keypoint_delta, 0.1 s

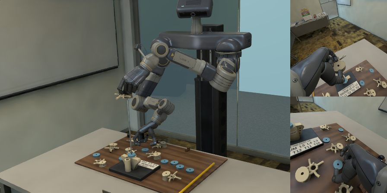R -42 747 1734, -4 91 -42, -99 0 10, 29, tips 16 16 107, 16 77 107, 6 43 74, -10 40 66, -21 40 59. L -102 403 1524, -30 91 30, 71 0 70, 18, tips 16 -23 107, 17 -68 108, 6 -45 63, -10 -43 56, -22 -42 51. Base. Camera 780, -2 27 96, 100 6 0

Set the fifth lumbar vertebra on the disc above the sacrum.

R500502500504500500495500501t499500500i500500500m500500500r500500500l500500500 L500501500490500488511499509t501488495i502513494m500500500r500500500l501501501 B500500500
